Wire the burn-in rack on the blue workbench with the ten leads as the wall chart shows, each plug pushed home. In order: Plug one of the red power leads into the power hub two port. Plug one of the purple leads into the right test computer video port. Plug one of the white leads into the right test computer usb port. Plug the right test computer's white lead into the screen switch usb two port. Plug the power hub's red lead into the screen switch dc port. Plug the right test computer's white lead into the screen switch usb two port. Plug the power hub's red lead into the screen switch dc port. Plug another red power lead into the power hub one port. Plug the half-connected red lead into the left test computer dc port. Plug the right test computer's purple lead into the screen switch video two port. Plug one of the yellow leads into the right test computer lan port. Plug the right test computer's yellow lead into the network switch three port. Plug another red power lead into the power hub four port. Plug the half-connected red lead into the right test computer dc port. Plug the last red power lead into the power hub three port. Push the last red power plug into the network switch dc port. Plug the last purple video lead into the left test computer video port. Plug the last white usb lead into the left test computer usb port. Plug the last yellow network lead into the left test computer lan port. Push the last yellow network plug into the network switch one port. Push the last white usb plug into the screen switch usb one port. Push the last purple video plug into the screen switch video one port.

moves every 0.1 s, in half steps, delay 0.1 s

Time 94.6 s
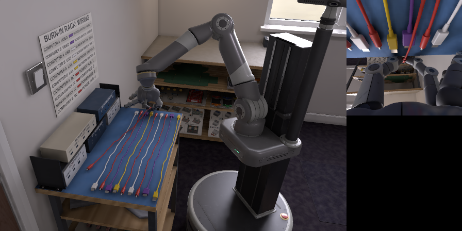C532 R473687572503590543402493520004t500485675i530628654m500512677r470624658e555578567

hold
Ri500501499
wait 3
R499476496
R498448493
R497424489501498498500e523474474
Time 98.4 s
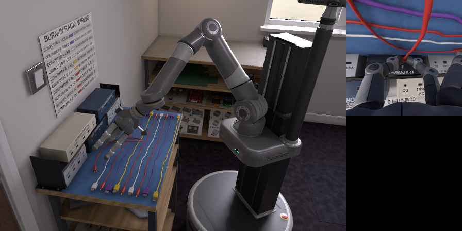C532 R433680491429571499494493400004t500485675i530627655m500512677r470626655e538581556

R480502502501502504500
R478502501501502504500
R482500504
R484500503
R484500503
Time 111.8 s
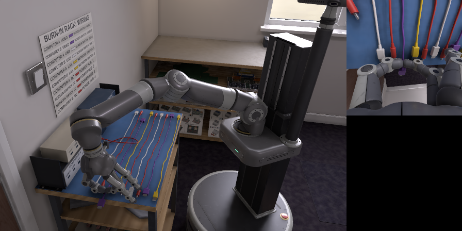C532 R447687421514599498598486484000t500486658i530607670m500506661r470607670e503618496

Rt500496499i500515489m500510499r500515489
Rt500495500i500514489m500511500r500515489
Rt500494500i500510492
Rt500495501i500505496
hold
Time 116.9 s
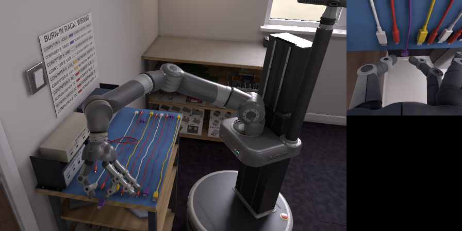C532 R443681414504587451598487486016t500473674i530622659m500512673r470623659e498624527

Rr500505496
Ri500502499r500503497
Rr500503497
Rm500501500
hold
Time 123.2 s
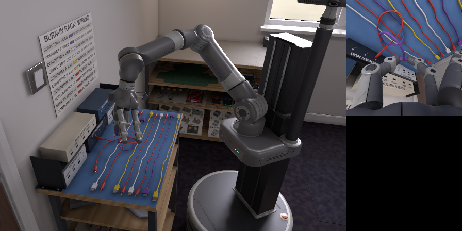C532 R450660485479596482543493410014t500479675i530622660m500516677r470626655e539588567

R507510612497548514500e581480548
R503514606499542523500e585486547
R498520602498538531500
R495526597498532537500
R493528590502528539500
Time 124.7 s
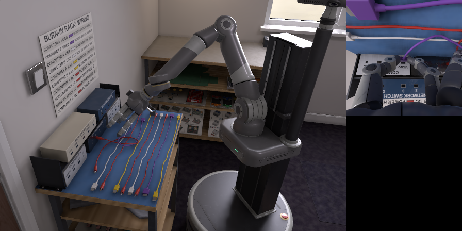C532 R440680532432573506489497401014t500479675i530622660m500516677r470626655e560583577

hold
hold
hold
R491500501503500505500
R483500501506498508500
R481502500504498508500
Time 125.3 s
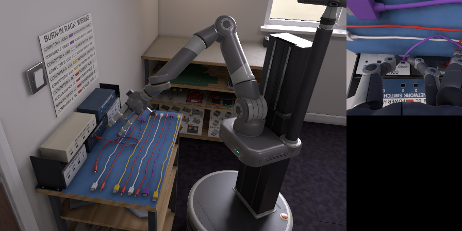C532 R439680532430571506489498401014t500479675i530622660m500516677r470626655e558583576

R480500502503500505500
R482500503
R482500503
R484500503
R480502504
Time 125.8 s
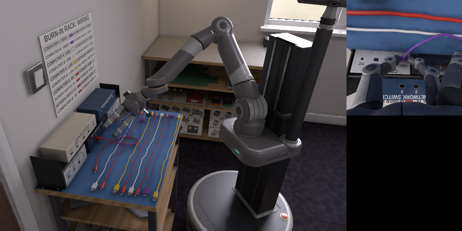C532 R435680532428569507490500401014t500479675i530622660m500516677r470626655e555584576

R475504504
R473504504
hold
R480504502
hold
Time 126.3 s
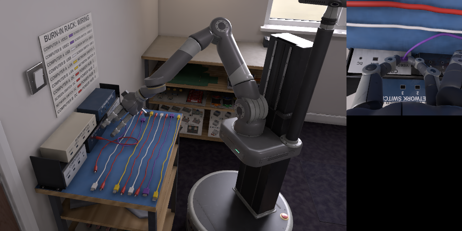C532 R433680533428569507490500401013t500480675i530622660m500516677r470626655e554585576

hold
R487504502
R494502500
R500502500
R504500499
hold
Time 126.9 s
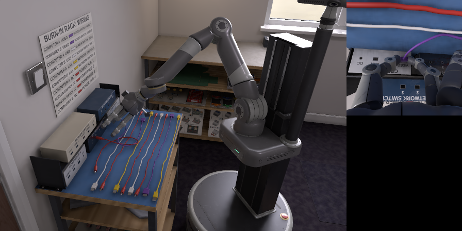C532 R433680533428569507490500401014t500480675i530622660m500516678r470626655e555584576

hold
Rt500528487m500459476
Rt500510496m500484494
Rt500499500m500500501
Rt500498500m500501500
Rt500497500m500503500
Rm500502499
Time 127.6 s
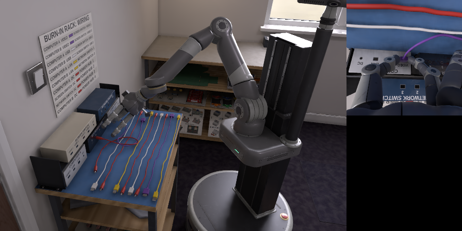C532 R434680533428569507490500401020t500476675i530622660m500519678r470626655e555584576

hold
hold
R503498499t500501500i500501499m500503500r500499501
R513484498i500502498
R527470496t500500501
R547458492i500503497r500499501e554468489
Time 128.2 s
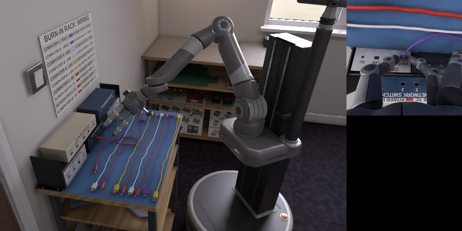C532 R438676532428569507490500401024t500476676i530621660m500523678r470625656e559581575

R558452490499500497500t500499500i500504496e568466487
R560448490498502487500i500505496e561480501
R554448490499504477500e541506524
R547450492497506470500e518516527
R540452492494508460500i500501499e499506508
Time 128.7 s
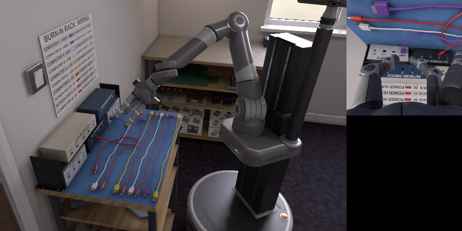C532 R452663530438578508487500401025t500475676i530625657m500523678r470625657e573579577

R532458492494506460500
R523470493496504469500
R515482494497504482500
R505492497499502491500
hold
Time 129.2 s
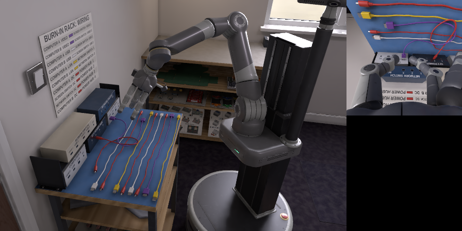C532 R458656528458590507484500401025t500475676i530625657m500523678r470625657e570578575

hold
hold
Rt500497502m500504502
Rt500480506m500520505
Rt500456506m500543505
Rt500441500m500556500
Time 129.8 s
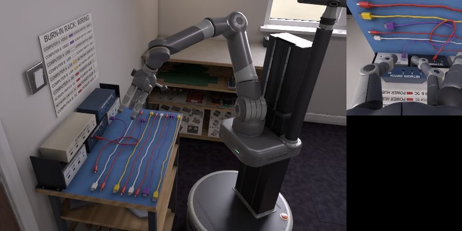C532 R458656528458591507483500401062t500457681i530625657m500543683r470625657e570578575

Rm500548495
Rt500473494
Rt500484494m500511496
Rt500491496
Rt500495498
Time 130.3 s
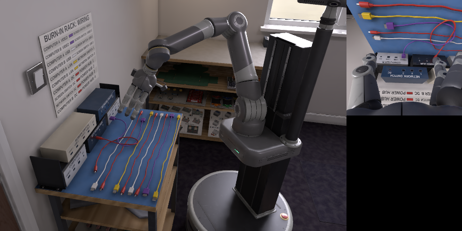C532 R458656529458591507483500401153t500409677i530625657m500590678r470625657e570578575

R500500500498498499500t500506499m500492499
R499502502499492497500t500511500m500488500
R499502508499486496500t500511500m500489500
R499502508497480495500t500510500m500489500
R499502510498478493500t500508500m500489500
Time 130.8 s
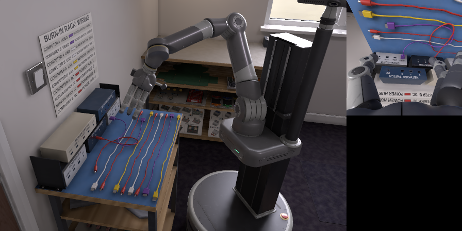C532 R458657530461592501496499400129t500422677i530625657m500574678r470625657e570581579

R498502512499474491500t500507500m500489500
R498504512497470491500t500506499m500489500
R499504515497470491500t500506499m500489500
R497504516499470489500t500507499m500489500
R497504514501470490500t500508500m500489500
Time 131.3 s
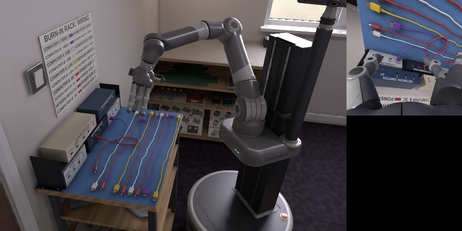C532 R458658533470595491521497402105t500431676i530625657m500558678r470625657e566588585

R498506512501468490500t500509500m500488500
R498508512501468490500t500509500m500488495
R496510513502470488500t500509500m500488490e470520507
R497510514502470488500t500509500m500487483
R498510512503468491500t500510500m500489487
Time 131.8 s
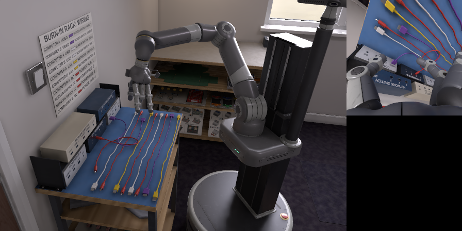C532 R458660537484597484550494413073t500442676i530625657m500538668r470625657e559593587

R498512512505468491500t500509499m500490492
R496514511505470491500t500511492m500490498
R496516511505470491500t500512487m500488499
R498516512505468491500t500513484m500489500
R499518510507468492500t500512488m500495500
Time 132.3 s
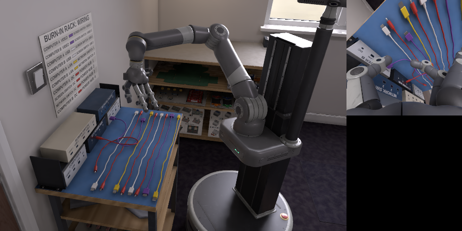C532 R457664540497599485574492433038t500461664i530625657m500521660r470625657e552595585

R498518512507470492500t500509494m500496500
R498518512507470492500t500506498e472506489
R498518512509470492500t500505500e472506489
R497520509509468492500t500505501
R495524509508474494500t500507501
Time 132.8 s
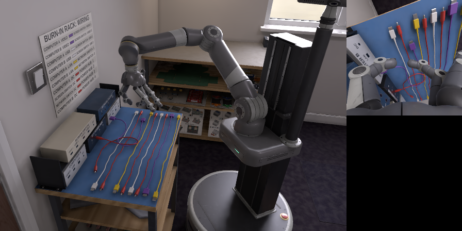C532 R457669543508599493590490457023t500472658i530625657m500518660r470625657e544596582

R491530508505482497500t500506500
R487532506503488499500t500506500
R486528504t500502500
R489522501502500501500t500502499i500498502m500495498r500498502
R493516502t500503500i500499500m500500501r500500501
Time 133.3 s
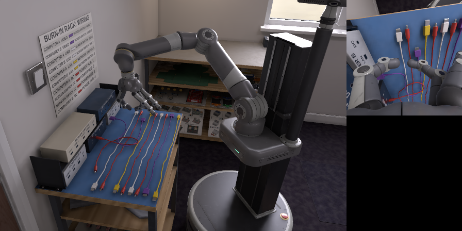C532 R454677545510599496593489466016t500478658i530625657m500517660r470624657e540599581

R496510501t500503498i500498501m500496498r500499501
Rt500502500i500501499m500502501r500501499
Ri500503497
Ri500503497r500501499
Ri500505496
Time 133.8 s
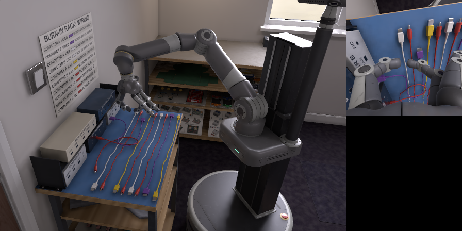C532 R453678545510599497593490466013t500480658i530620661m500517660r470625657e539599581

Rm500501500
Ri500505496
Ri500503497
hold
R499508504500504500500
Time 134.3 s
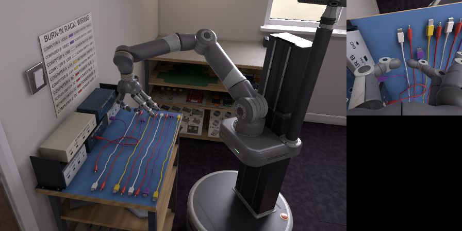C532 R453678545510599497593490466014t500480658i530624657m500517660r470625657e539599581

R500522513500510500500
R503534518500514500500e502522520
R503538518500512500500
R501536511500508500500
R501530503
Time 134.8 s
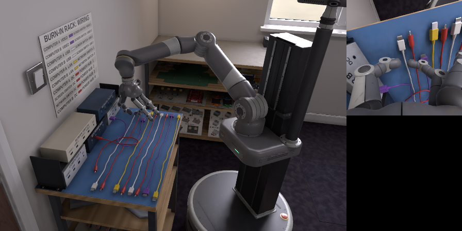C532 R454687549510599496589489457014t500480658i530625657m500518660r470625657e539604585

R500520500
hold
R502504501t500499501
hold
hold
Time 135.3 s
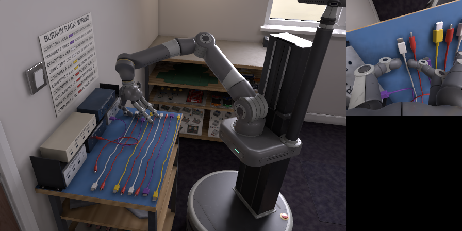C532 R454689549509599496589490456013t500481657i530625657m500518660r470625657e539605585

Rt500504501m500495500
hold
Rm500495500
R503504499t500503501m500495500
Rt500503501m500495500
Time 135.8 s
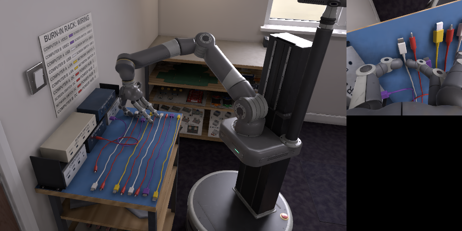C532 R453689549509600496589490456004t500484657i530625657m500512660r470625657e539605585

Rt500503501m500495500
Rt500504501m500495500
Rm500495500
Rt500504500m500494499
Rt500502500m500498499
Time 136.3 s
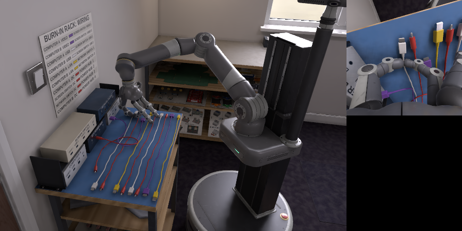C532 R453689549509600496589490456000t500487658i530625657m500507662r470625657e539605585

Rt500502499i500499501m500495497r500499501
Rt500504498i500493506m500492495r500495505
Rt500505497m500490494r500493506
R503494499i500492506r500493506
R505472497i500492506r500492506
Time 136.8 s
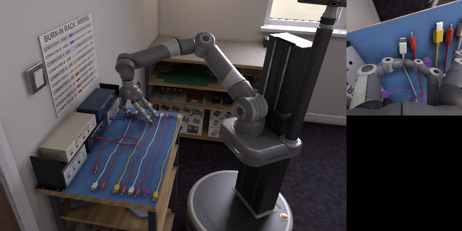C532 R454688549509599496589490456000t500487658i530617663m500507661r470618663e539604585

R504446499i500492506r500492506e511478491
R504432499i500492505r500492506e513472487
R515436505i500492505r500492505e520468490
R534446513499496497500i500492505r500492505e534470499
R553470526497492495500i500492505r500494504
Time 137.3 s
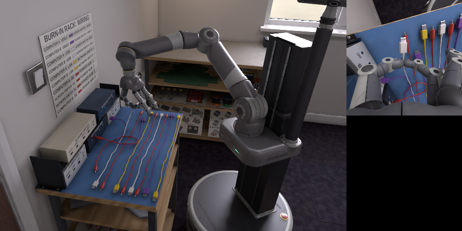C532 R458673550510599495590489458000t500487658i530606671m500507661r470606671e545597583

R566498535497490495500i500492505r500494503
R558524534499492496500i500493503r500496502
R536544531499496497500i500496502e527516528
R516556527499498497500i500497501r500497501e510528528
R510556527i500498501
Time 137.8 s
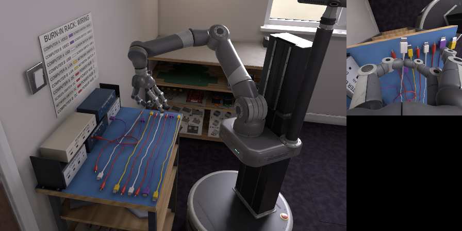C532 R470680559513599495592486463000t500487658i530597676m500507661r470600674e555598590

R506544525r500496501
R503530528r500496502
R503514524i500499500
R503504509
Rm500492495
